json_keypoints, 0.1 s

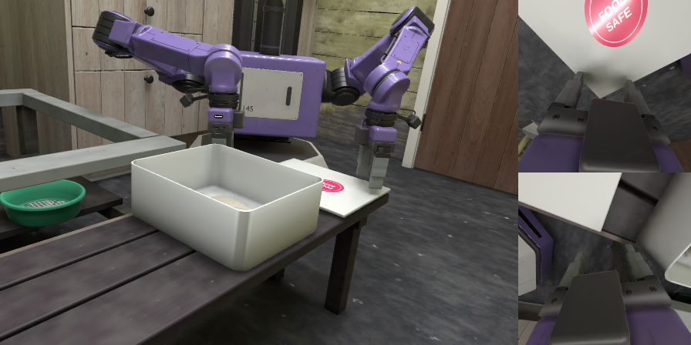R 493 -141 343, 6 6 -100, 97 -23 5, 73. L 537 191 340, 0 0 -100, -100 0 0, 75. Camera 1410 -181 640, -94 13 -33, 10 99 9
{"right": {"points": [485.3, -147.9, 462.9, 447.5, -130.4, 341.1, 537.9, -151.4, 345.5]}, "left": {"points": [537.2, 191.1, 459.7, 489.7, 191.1, 339.6, 584.7, 191.1, 339.7]}}

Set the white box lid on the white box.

{"right": {"points": [493.4, -113.7, 461.5, 450.0, -106.3, 340.6, 542.5, -114.8, 342.6]}, "left": {"points": [535.0, 220.6, 459.4, 487.3, 220.7, 339.5, 582.3, 220.6, 339.4]}}
